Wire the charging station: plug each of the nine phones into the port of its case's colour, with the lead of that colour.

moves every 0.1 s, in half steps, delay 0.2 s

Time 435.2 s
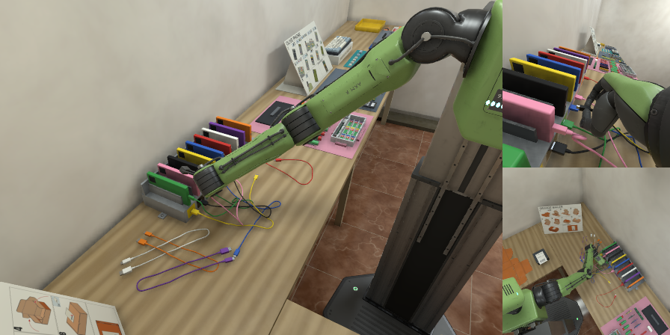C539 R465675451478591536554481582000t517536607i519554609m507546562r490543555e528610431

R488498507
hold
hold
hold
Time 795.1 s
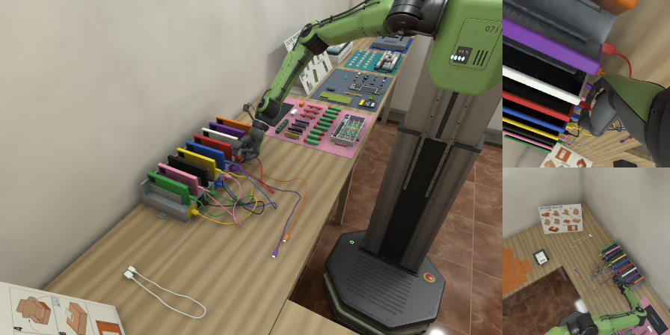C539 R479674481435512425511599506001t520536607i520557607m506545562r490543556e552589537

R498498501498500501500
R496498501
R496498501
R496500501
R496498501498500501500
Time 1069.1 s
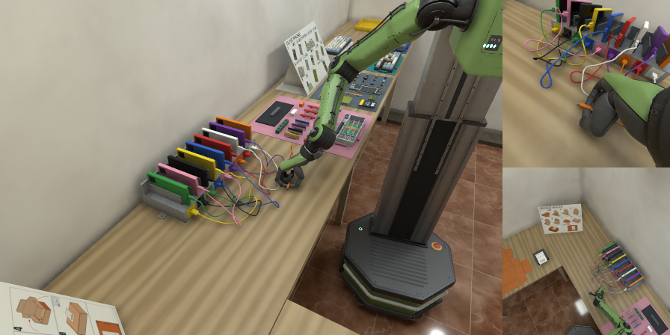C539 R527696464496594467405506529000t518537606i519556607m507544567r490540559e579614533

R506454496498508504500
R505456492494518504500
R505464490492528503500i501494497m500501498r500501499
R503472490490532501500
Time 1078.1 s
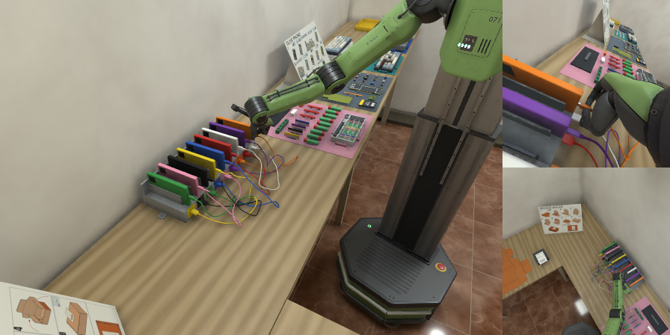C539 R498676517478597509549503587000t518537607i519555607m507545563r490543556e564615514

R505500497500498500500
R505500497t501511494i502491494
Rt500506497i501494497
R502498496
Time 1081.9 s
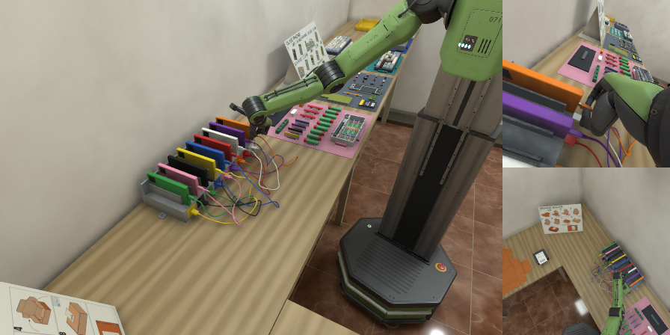C539 R498676517478597510553504585000t518537607i519555607m507545563r490543556e563614512

hold
hold
hold
hold
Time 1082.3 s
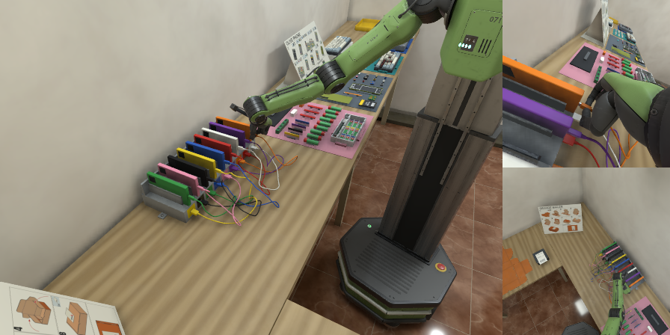C539 R498676517478597509551504586000t518537606i519555607m507545563r490543556e563614513

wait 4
R498502504500496500500
R499502505500492500500
R500502507500490500500
R500502507500490500500
R497502506501490497500
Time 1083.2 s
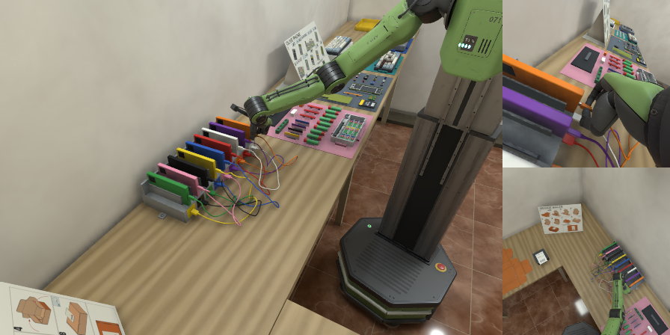C539 R498676517477597508547503588000t518537607i519555607m507545563r490543556e565615515

R497500506499492494500
R496500505499498491500
R495498503498504489500
R496498500498508492500
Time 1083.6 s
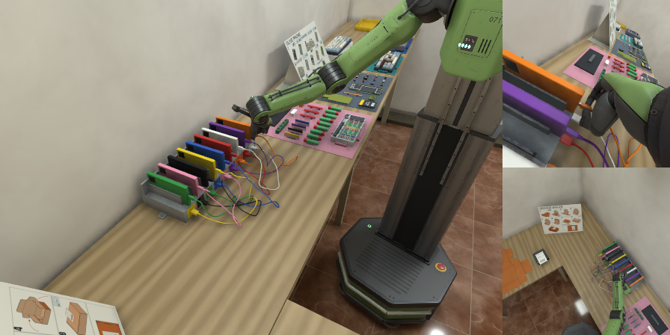C539 R498676518480598507542502591000t518537607i519555607m507545563r490543556e565615515

R496500500498510497500
R497502502499512503500
R497504502501510509500
R497504502502506515500
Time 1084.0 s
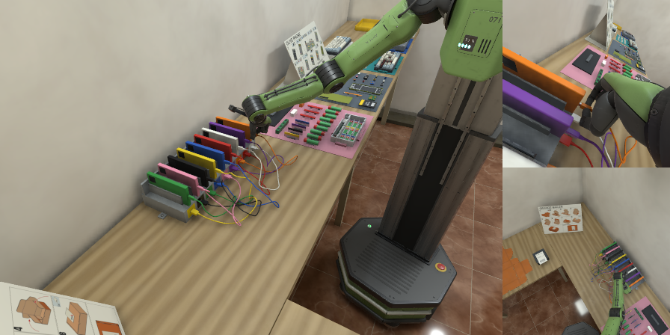C539 R498676517484598507547501588000t518537607i519555607m507545563r490543556e562613512

R498506504503500517500
R498506504501494513500
R498504504501492509500
R498502504500492500500
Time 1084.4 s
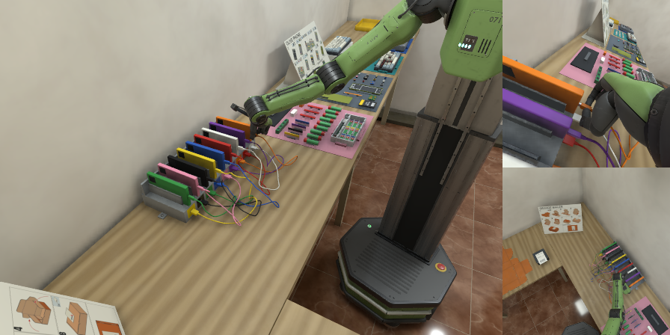C539 R498676517474596509549505587000t517537607i519555607m507545563r490543556e566616515

R496502505499492494500
R496500505499498491500
R497500502499502491500
hold
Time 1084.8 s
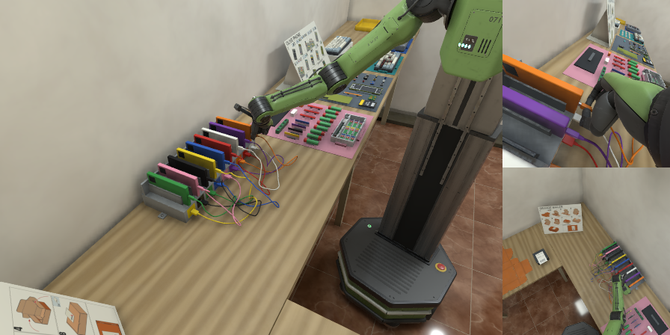C539 R498676517474596508544505590000t518537606i519555607m507545563r490543556e566616516

R497502502499502498500
hold
hold
hold
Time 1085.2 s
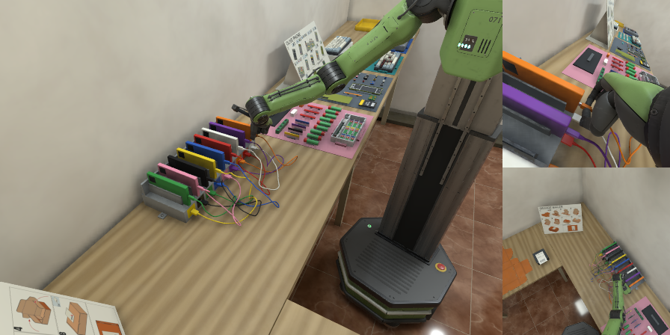C539 R498676517477597508546503589000t518537606i519555607m507545563r490543556e565615515

R498500501t503515490i503487492
R500500500500502500500
R502500499
R505500497500504500500
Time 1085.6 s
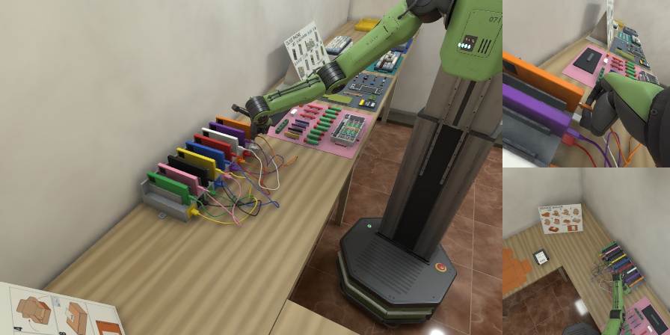C539 R498676517477597508546503589000t518537606i519555607m507545563r490543556e565615515

R507500496
R507498496t501511493i502491495
R505498497t501512492
R502496496t500508495i501494497
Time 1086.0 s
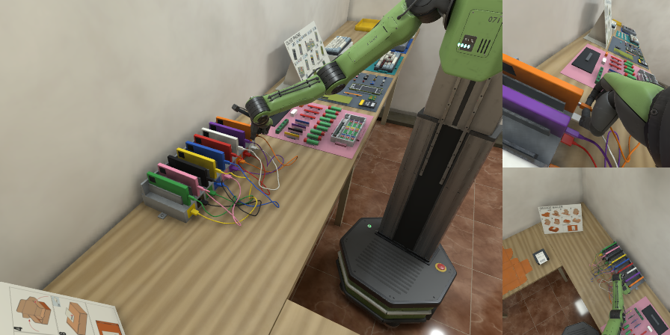C539 R499676517477597509548503588000t519537606i519555607m507545563r490543556e566616515

Rt500507496i500495498
Ri500495497
hold
hold
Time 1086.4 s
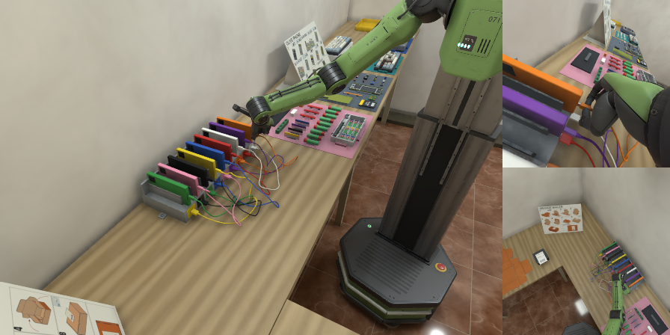C539 R499676516477597509548503588000t518537606i519555608m507545563r490543556e566616515

hold
R500500500499500498500
R498500501
R496500500499500498500
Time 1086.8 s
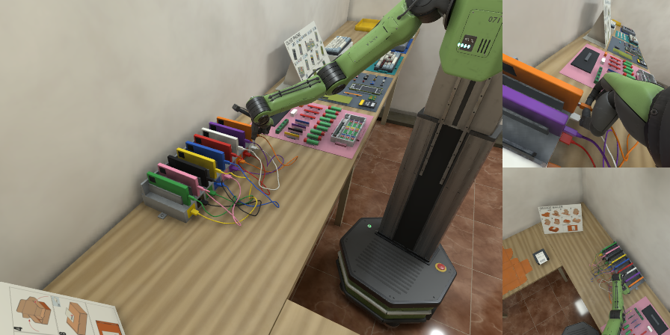C539 R499676516478597509548503588000t518537606i519556607m507545563r490543556e565616515

R495500503499500498500
hold
R497500502499500498500
R498500501500502496500
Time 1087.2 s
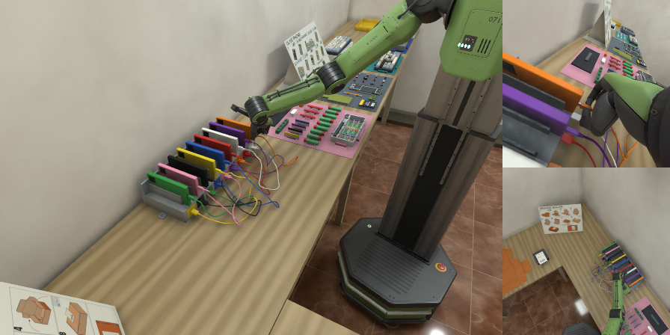C539 R498676517479597508548503588000t518537606i519556607m507545563r490543556e564615514

hold
R501500502501504497500
hold
R501500502
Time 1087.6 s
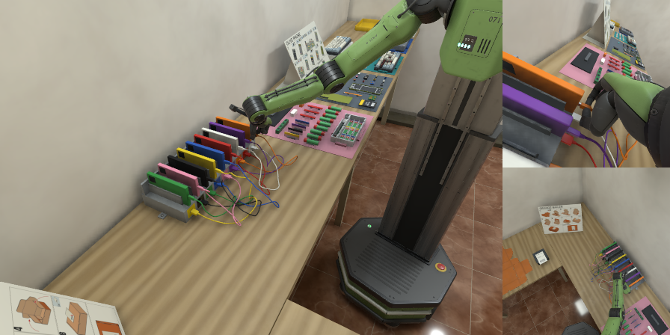C539 R498676517481598508549502587000t518537606i519556607m507545563r490543556e563614513

R501500502
hold
hold
hold
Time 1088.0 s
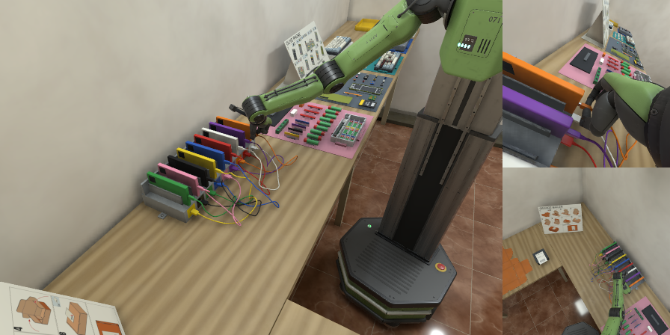C539 R498676517482598509550502587000t518537606i519556607m507545563r490543556e563614513

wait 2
Rt501508495i501493496
R498500501501500502500
R498500504499498503500
R496500505
Rt502510494i502491495
R495500503t502512493i502489494
